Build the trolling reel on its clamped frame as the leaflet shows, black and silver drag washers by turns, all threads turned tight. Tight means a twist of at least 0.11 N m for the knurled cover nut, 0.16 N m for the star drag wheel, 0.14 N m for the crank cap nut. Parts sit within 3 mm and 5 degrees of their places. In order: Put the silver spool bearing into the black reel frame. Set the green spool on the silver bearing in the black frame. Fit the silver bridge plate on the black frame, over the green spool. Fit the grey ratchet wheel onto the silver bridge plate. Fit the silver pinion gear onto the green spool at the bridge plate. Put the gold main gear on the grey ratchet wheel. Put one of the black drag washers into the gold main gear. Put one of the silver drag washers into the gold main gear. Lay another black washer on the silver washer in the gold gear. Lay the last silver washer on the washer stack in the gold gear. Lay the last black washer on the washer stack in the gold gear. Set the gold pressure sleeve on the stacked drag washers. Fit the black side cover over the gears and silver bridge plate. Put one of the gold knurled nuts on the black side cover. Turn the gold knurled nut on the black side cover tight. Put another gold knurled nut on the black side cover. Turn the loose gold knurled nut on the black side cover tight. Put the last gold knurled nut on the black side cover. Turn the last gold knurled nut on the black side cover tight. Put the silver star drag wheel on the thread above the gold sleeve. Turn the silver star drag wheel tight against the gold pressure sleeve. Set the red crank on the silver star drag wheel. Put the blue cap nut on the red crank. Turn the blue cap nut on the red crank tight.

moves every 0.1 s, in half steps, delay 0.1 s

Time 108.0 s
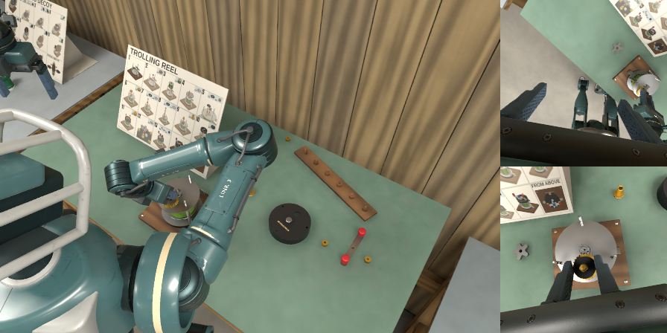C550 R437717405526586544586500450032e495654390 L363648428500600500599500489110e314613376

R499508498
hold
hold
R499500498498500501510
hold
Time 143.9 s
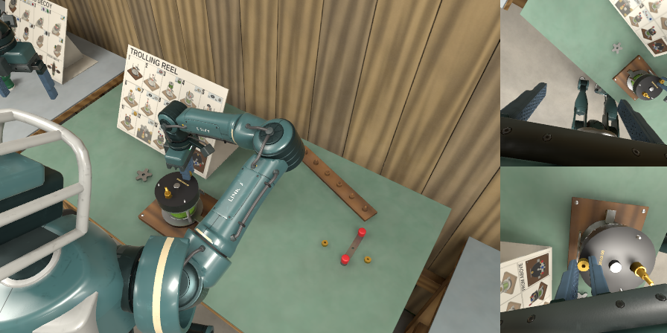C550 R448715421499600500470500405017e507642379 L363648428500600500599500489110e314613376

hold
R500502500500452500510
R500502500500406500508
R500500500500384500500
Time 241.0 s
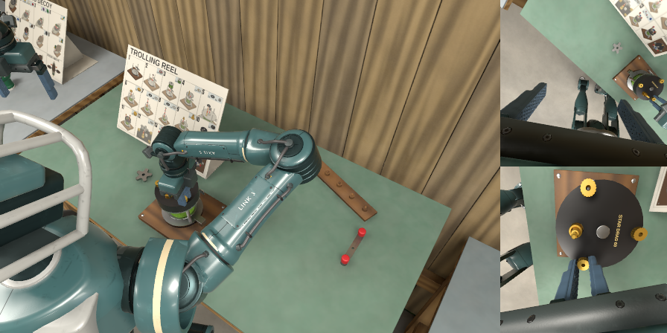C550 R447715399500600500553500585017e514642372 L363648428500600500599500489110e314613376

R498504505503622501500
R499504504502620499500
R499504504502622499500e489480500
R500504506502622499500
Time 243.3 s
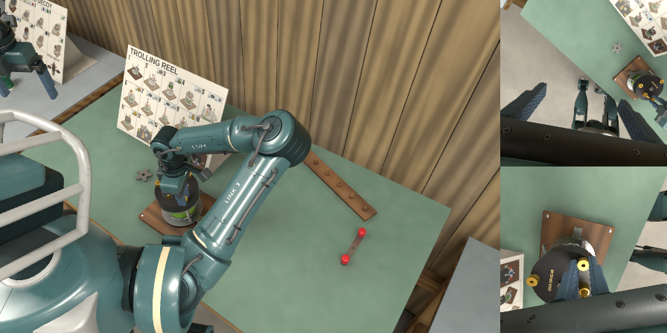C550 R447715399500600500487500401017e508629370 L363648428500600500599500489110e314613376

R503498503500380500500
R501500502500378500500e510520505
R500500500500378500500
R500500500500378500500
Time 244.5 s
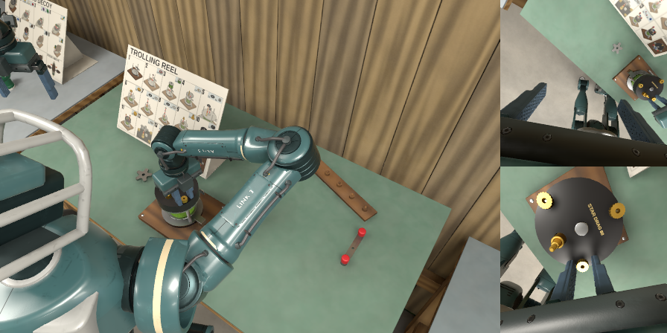C550 R447715400500600500559500580025e514643372 L363648428500600500599500489110e314613376

R500500500500378500500
R500500500498380501500
R500500500498378501500e504514501
R500500500500378500500
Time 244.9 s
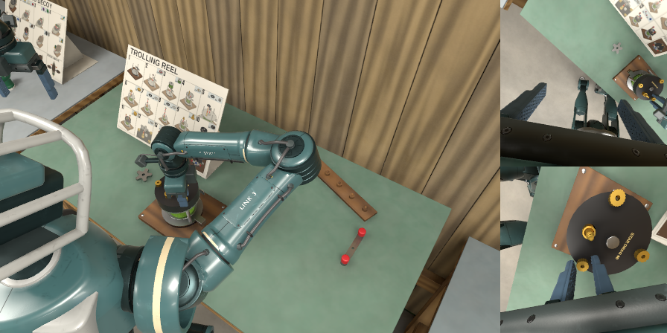C550 R447715400500600500475500597025e515646373 L363648428500600500599500489110e314613376

R498500501500378500500
R500500500500378500500e503510501
R500500500498376501500
R500500500498378501500
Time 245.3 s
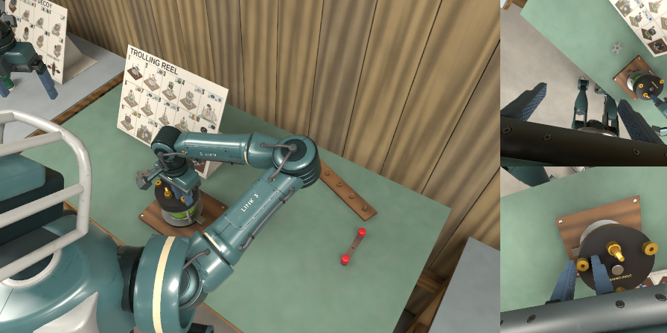C550 R447715400500600500409500541025e516648373 L363648428500600500599500489110e314613376

R500500500500380500500e503510501
R500500500500378500500
R500500500500378500500
R500502500500386500500e501510502
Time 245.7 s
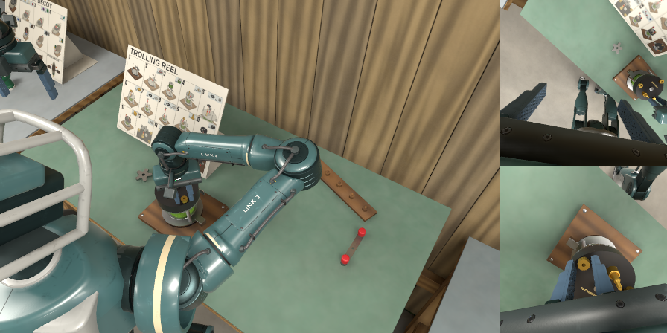C550 R447715400500600500410500456025e516651373 L363648428500600500599500489110e314613376

R500500500500428500500
R500500500500470500500
hold
hold
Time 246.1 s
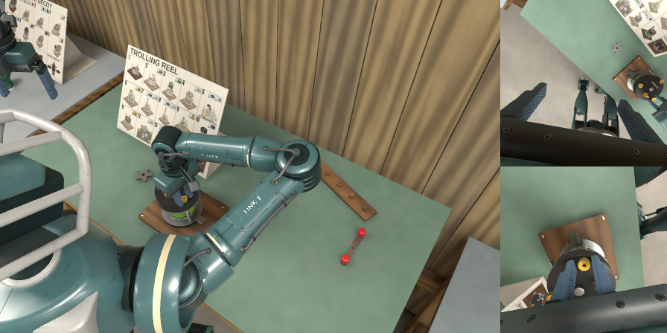C550 R447716400500600500438500422025e517652373 L363648428500600500599500489110e314613376

R500500500500550500488
R499500498500598500500e497488499
R499500498500620500500
R501500502502620499500
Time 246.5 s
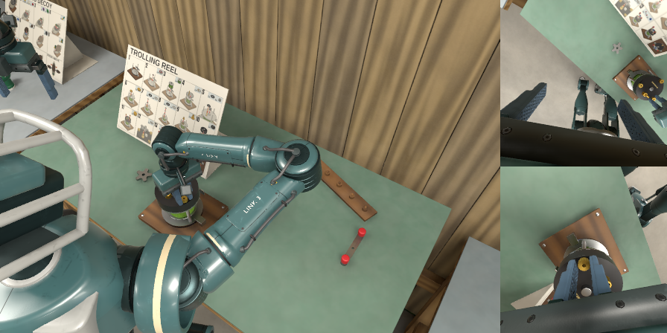C550 R447716400500600500410500457017e516650373 L363648428500600500599500489110e314613376

R501500502500620500493e496490499
R501500502500622500500
R501500502500620500504e495484498
R501500502502622499500
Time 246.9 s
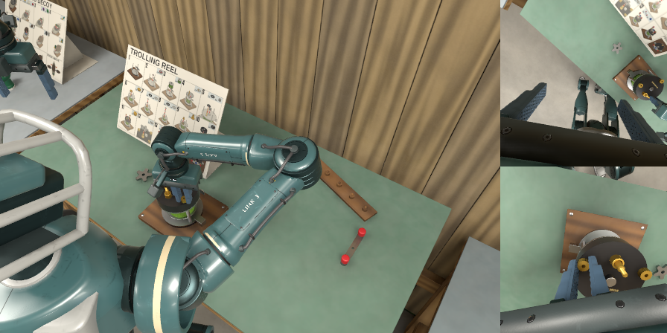C550 R447716400500600500409500542017e516648373 L363648428500600500599500489110e314613376

R501500502502622499500
R501500502500622500500e494488500
R501500502500622500500
R499500503502622499500
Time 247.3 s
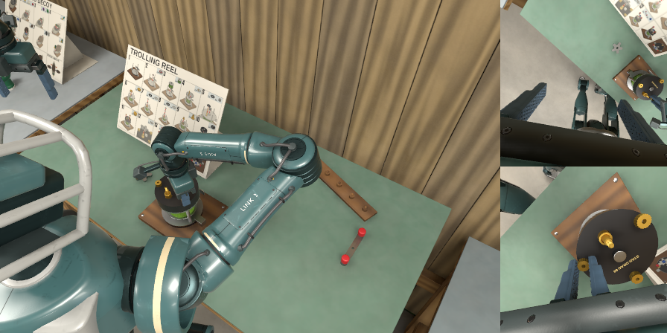C550 R447716399500600499475500597017e515645372 L363648428500600500599500489110e314613376

R499500503502620499500e493482498
R499500503502622499500
R501500502502622499500
R501500502502622499500e495484498
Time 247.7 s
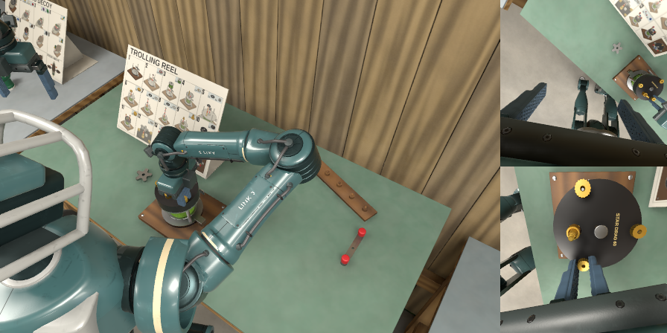C550 R447716399500600500559500581017e514642372 L363648428500600500599500489110e314613376

R501500504502620499500
R501500504502620499500e490480497
R501500504502622499500
R501500504502620499500
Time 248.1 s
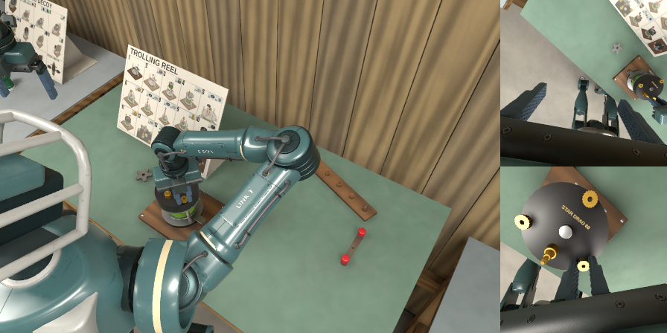C550 R447716399499600500600501506017e513639371 L363648428500600500599500489110e314613376

R501500504502620499500e489478498
R501500504501622497500
R501500504501622497500
R503500503502622499500e488476496
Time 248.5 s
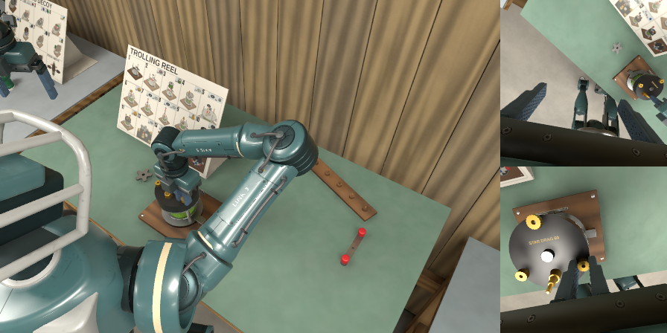C550 R447716399500600500568500427017e511635371 L363648428500600500599500489110e314613376

R503502503502620499500
R503502503502614499500
R503502503500572500500
R503500503500528500500
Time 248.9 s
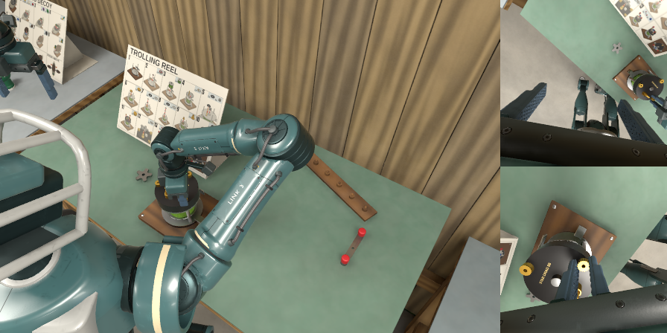C550 R447716399499600500493500400017e509631370 L363648428500600500599500489110e314613376

hold
hold
R500500500500500500500
hold
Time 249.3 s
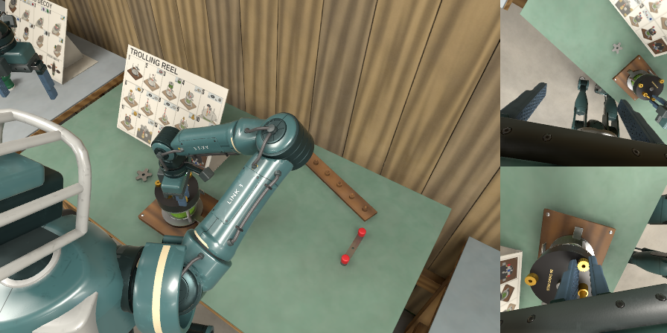C550 R447716399499600500487500401017e509631370 L363648428500600500599500489110e314613376

hold
hold
R503500501499450498510
R503500501499400498508
R501502502500378500500
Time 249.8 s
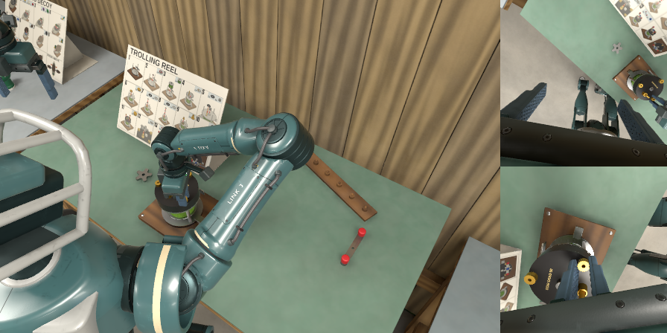C550 R447716400500600500511500401025e510633371 L363648428500600500599500489110e314613376

R501502502500378500500e510522505
R500500500500376500500
R500500500500376500500e507516502
R499500498500378500500
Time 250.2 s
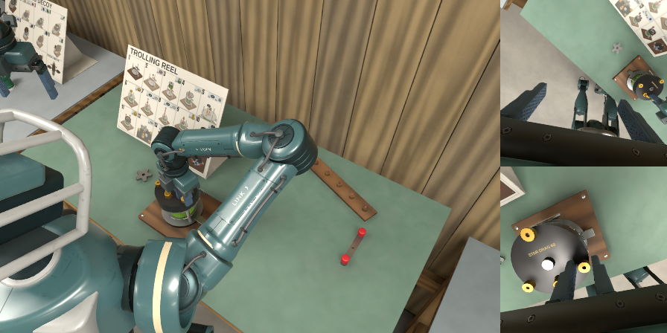C550 R447716400500600500584500446025e512637371 L363648428500600500599500489110e314613376

R500500500498378501500
R500500500498376501500e506518504
R500500500500378500500
R500500500500378500500
